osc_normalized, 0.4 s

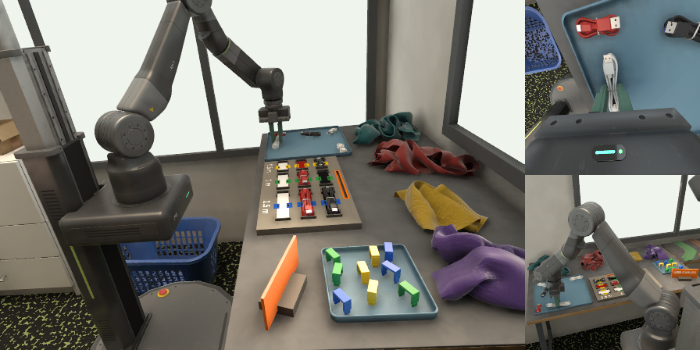R 448 375 23, 0 0 -100, 99 -15 0, 18. Base. Camera 510 -841 433, -10 90 -41, 99 6 -11

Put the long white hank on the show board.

[0.002, -0.043, 0.131, 0.000, 0.000, 0.000, 1.00, 0.000, 0.000, 0.000]
